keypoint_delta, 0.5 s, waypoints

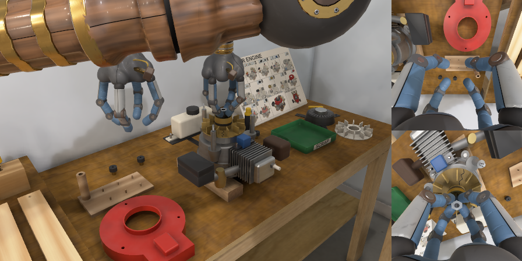R 69 403 938, 0 100 0, -81 0 59, 18, tips 0 -19 177, 19 -1 178, 0 19 178, -19 1 177. L -175 344 759, 0 100 0, -12 0 -99, 52, tips 0 38 176, 34 0 176, 0 -34 176, -35 0 176. Base. Camera 1373, -2 45 89, 100 4 0

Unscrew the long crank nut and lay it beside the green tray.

R500498499491500531508500472t500523485i467500476m502466476r533499476 L500501500499500486503500513t500505503i509500503m500491503r493500503 B500500500
